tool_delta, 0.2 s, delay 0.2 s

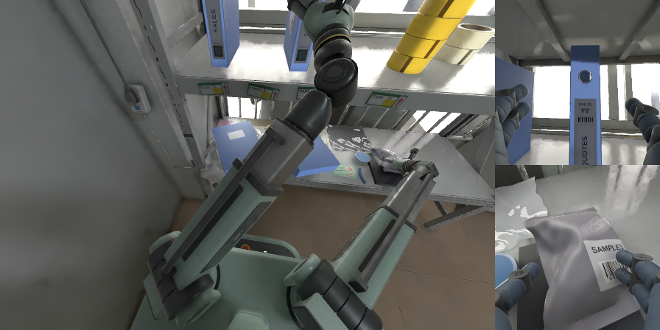R 772 683 559, 30 64 71, 91 3 -41, 88, tips 0 -53 145, 12 52 146, -12 52 147. L 152 32 501, 1 -43 90, 100 4 1, 112, tips 0 65 146, 12 -64 147, -12 -64 147. Camera 741, 0 79 62, 100 0 0

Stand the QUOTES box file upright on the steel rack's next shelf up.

R514501497494497503520t500490500i500510500m500510500 L500500500500500500499t500500500i500499500m500500500
